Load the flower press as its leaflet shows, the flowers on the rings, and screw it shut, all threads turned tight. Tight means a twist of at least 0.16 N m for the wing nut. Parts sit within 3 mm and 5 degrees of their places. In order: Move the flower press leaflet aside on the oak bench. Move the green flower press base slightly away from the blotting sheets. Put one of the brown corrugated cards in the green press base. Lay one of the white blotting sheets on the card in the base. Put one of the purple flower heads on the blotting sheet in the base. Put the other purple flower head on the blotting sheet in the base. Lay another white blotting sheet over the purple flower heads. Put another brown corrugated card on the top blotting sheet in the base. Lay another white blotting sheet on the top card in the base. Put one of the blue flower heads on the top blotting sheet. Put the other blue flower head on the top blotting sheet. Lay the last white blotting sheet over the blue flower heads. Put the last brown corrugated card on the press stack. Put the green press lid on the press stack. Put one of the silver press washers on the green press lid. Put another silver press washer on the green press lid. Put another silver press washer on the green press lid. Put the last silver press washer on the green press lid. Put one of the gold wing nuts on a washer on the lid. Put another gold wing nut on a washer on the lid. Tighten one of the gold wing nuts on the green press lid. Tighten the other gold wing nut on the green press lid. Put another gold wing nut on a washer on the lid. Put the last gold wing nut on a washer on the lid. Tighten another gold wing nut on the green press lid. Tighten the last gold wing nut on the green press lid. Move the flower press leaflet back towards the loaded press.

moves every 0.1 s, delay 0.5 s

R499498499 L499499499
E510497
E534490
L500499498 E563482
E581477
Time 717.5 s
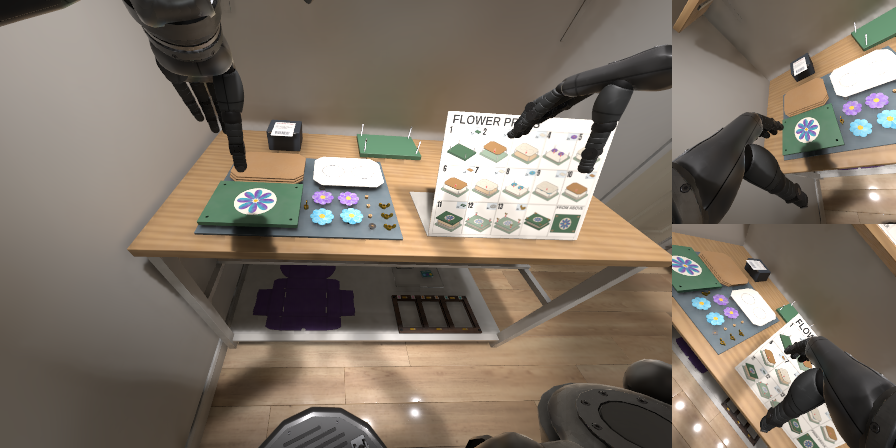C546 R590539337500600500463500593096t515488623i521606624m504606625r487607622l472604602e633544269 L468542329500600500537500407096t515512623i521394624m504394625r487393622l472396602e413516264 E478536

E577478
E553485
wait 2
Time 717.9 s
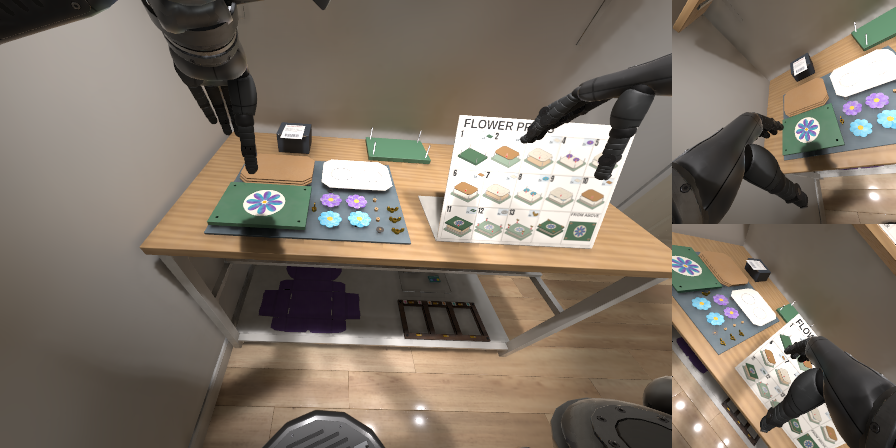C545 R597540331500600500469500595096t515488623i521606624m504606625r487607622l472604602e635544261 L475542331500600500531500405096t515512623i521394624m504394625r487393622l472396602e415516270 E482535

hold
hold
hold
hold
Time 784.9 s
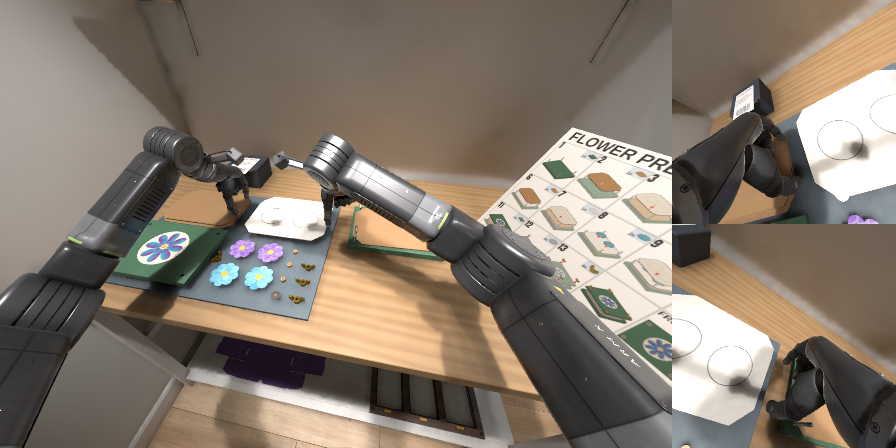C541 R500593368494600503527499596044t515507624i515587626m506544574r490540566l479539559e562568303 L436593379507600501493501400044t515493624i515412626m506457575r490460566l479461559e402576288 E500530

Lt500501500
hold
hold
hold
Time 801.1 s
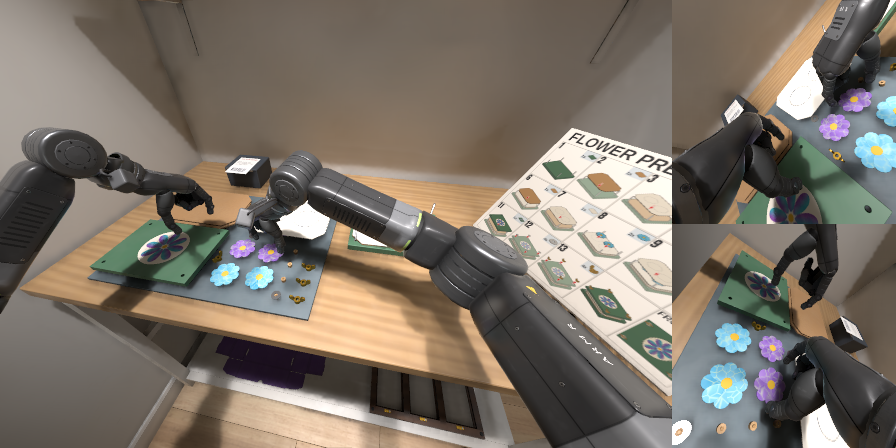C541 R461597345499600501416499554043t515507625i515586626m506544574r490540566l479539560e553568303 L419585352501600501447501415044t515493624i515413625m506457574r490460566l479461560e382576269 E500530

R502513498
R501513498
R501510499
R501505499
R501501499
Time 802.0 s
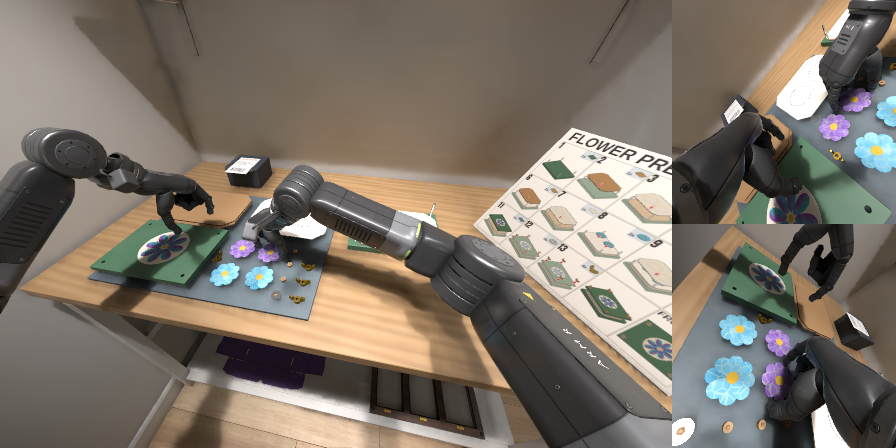C541 R462604344499600500416499554043t515507625i515586626m506544574r490540566l479539560e554572303 L419585352501600501447501415044t515493624i515413625m506457574r490460566l479461560e382576269 E500530

Rt500503500i500495500
Rt500499500i500499500
Rt500503500i500496500m500500499r500500499l500500499
R501498499t500507500i500494500m500500497r500500497l501500497
R501494499
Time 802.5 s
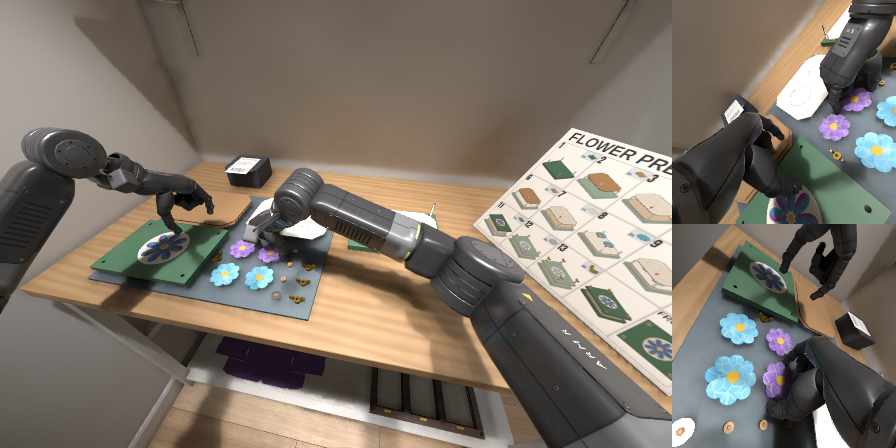C541 R462604344499600501416499554040t515509625i515584626m506544574r490540566l479539560e554573303 L419585352501600501447501415044t515493624i515413625m506457574r490460566l479461560e382576269 E500530

R501488499t501508499i501493499m500500497r500500497l501501497
R501479499m500500497r500500497
R502471499m500500497r500500497l500500498 L502499498
R504464498t500507500m500500497r500500497l500500498 L505499498
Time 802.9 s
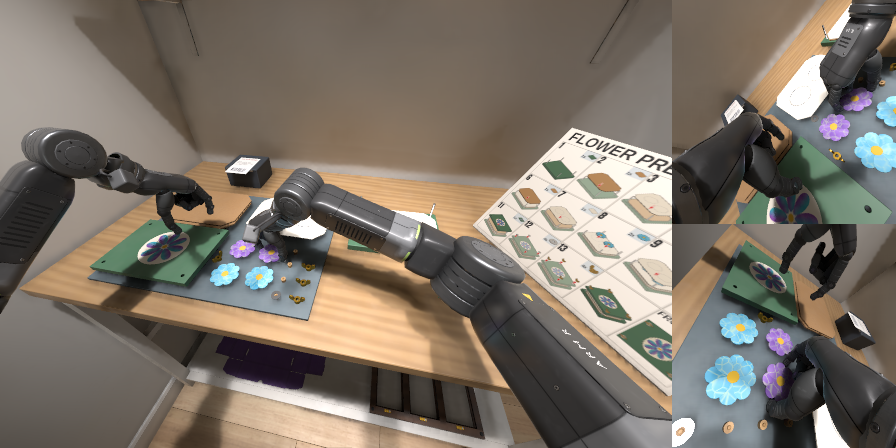C541 R462604344499600501416499554039t515509625i515582626m506544574r490540566l478539559e554573303 L419585352501600501447501415044t515493624i515413625m506457574r490460566l479461560e382576269 E500530

R509462497 L510499497
R523469495m500500497r500501498l500501498 L525498495
R539479494e533493501 L539499493
R549491492e543500498 L549502492
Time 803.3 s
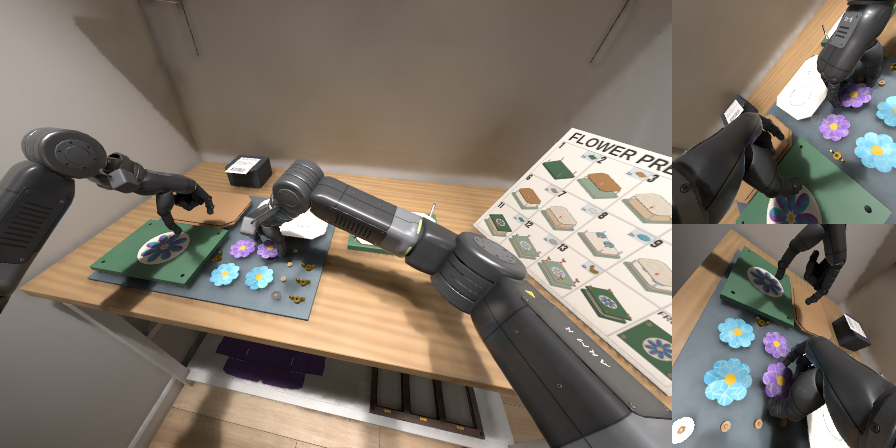C541 R462599344499600501416499554037t515510624i515581625m506544569r490540561l479540556e554571303 L419585352501600501447501415044t515493624i515413625m506457574r490460566l479461560e382576269 E500530

R547496492m500501499r499501499l500501499 L549507492
R535499493 L537517493
R520499495 L521526495
R508499498 L508525497
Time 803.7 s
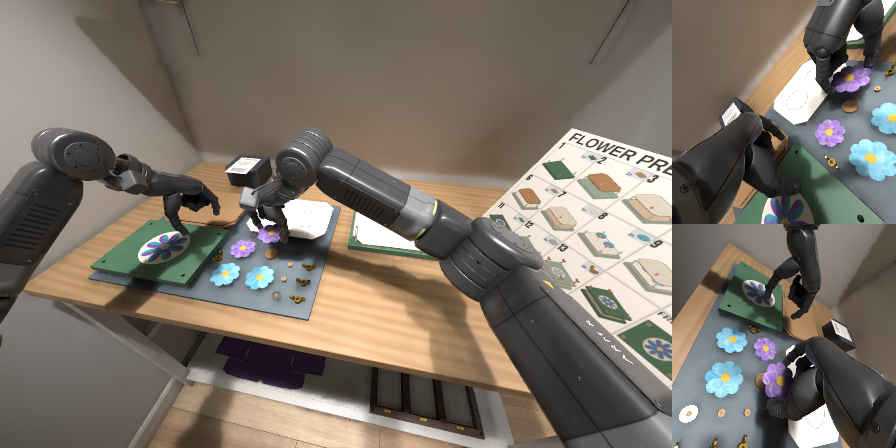C541 R468586343499600501416499554037t515510624i515581625m506544566r490540559l479540553e557564304 L426585351501600501447501415044t515493624i515413625m506457574r490460566l479461560e384576270 E500530

L503518498
L501508499
L501503499
hold
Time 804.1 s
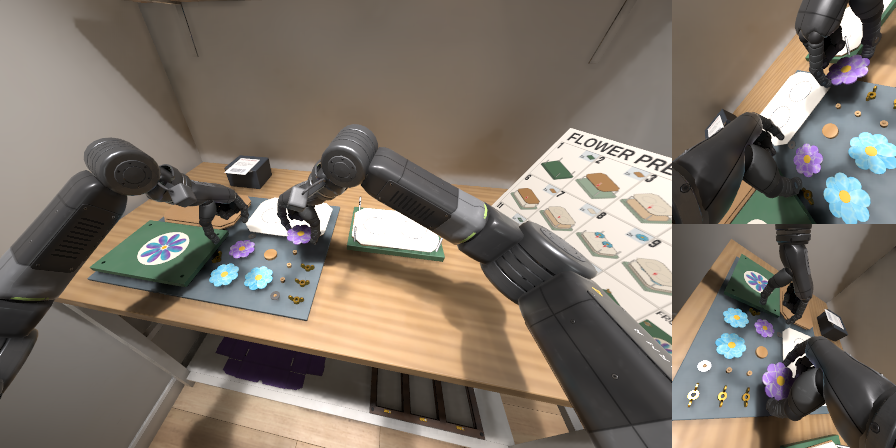C541 R483585341498600501416498554038t515510624i515581625m506545565r490541558l478541552e572565303 L441590348500600501447501415044t515493624i515413625m506457574r490460566l479461560e387580274 E500530

hold
hold
L502503499500501500500
L502508499
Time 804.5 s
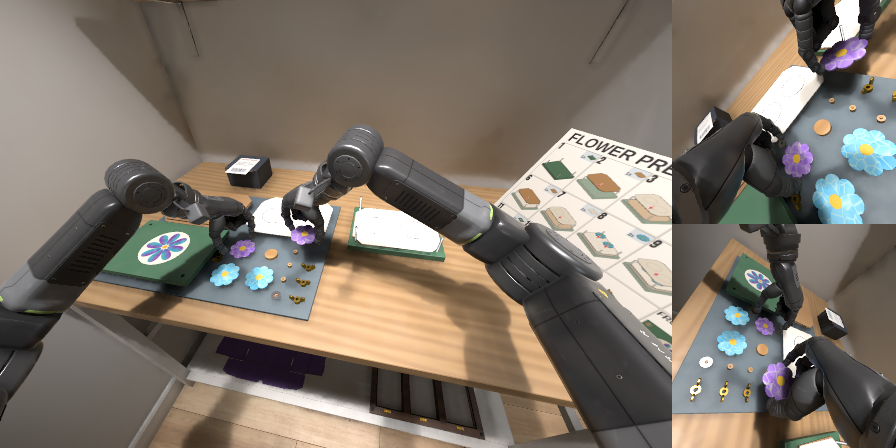C541 R484585341499600500416499554038t515510624i515581625m506545565r490541558l478541552e574566302 L443597348501600501447501415044t515493624i515413625m506457574r490460566l479461560e387583272 E500530

L502512499500501500500
L501513499
L501512499
L501510499
L501505499
L501501499
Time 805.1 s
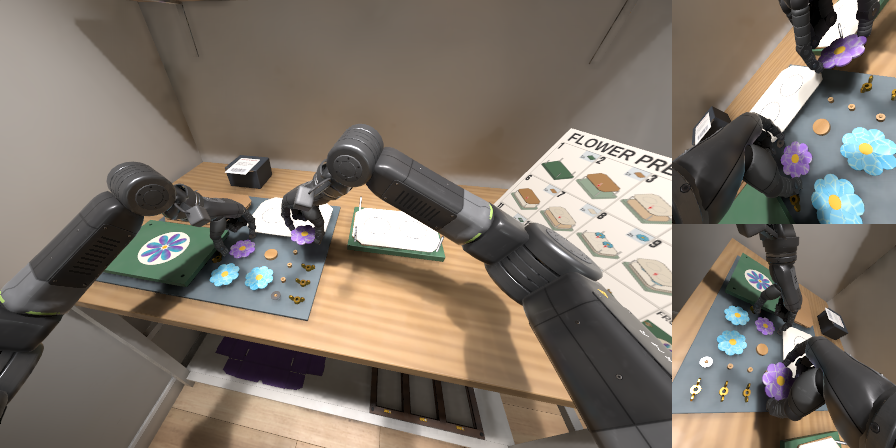C541 R484585341499600501416499554038t515510624i515581625m506545565r490541558l478541552e574566302 L443599348501600501446501416044t515493624i515413625m506457574r490460566l479461560e387584272 E500530

hold
Lt500497500i500503500
Lt500495500i500506500
Lt500495500
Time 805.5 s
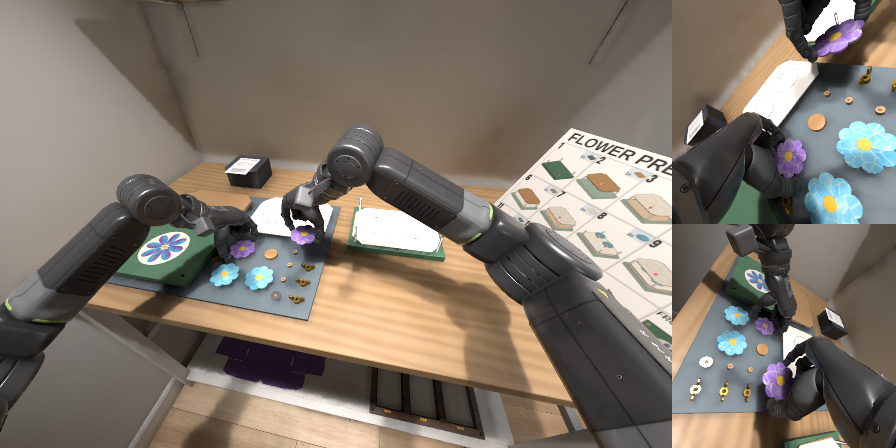C541 R484585341499600501416499554038t515510624i515581625m506545565r490541558l478541552e574566302 L443604348501600501446501416044t515493624i515413625m506457574r490460566l479461560e387586270 E500530

Rt499507500r500501500 Lt500496500i500505500
Lm500500499
Lt501493500i501507500m500500497r500500497l501500498
hold
Lt501492500i501508500m500500497r500500497l501500497
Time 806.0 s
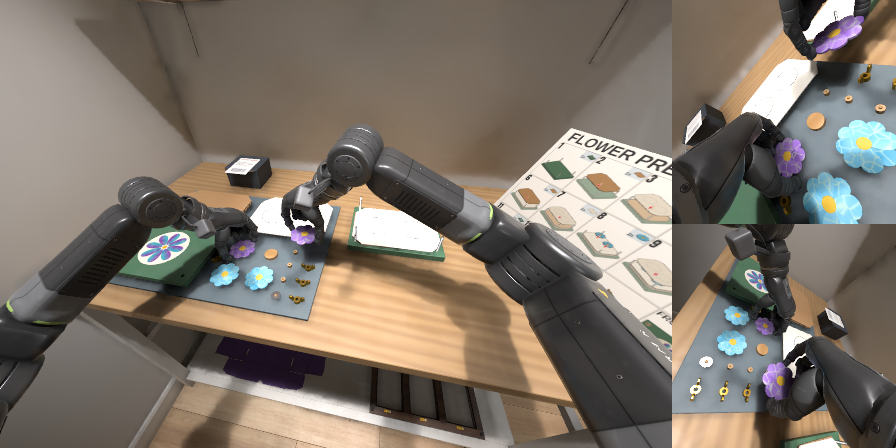C541 R484585341499600501416499554038t515510624i515581625m506545565r490541558l478541552e574566302 L443604348501600501446501416040t515491624i515416625m506457574r490460566l479461560e387587270 E500530

Lt500492500m500500497r500500497
Lm500500497l500500498
Lm500500497r500500497l500500498
hold
